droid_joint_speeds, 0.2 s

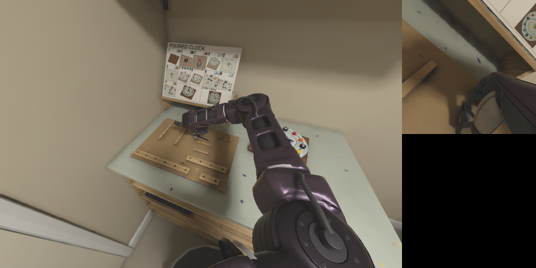R joints 91 45 -119 82 57 -72 113, 569 -335 11, -1 0 -100, 47 -88 0, 13, tips 14 21 91, 14 57 91, 5 37 62, -9 34 55, -18 33 50. Torso joints 608. Base. Head -34 44. Camera 120 -49 534, 60 -40 -69, -56 -83 0

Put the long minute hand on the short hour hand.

[-0.03, 0.00, 0.00, -0.02, -0.02, 0.02, 0.01, 0.84, 0.000, 0.000, 0.000, 0.000, 0.000, 0.000, 0.000, 0.000, 0.000, 0.000, 0.000, 0.000, 0.000, 0.000, 0.000, 0.000, 0.000, 0.000, 0.00, 0.00, 0.00]
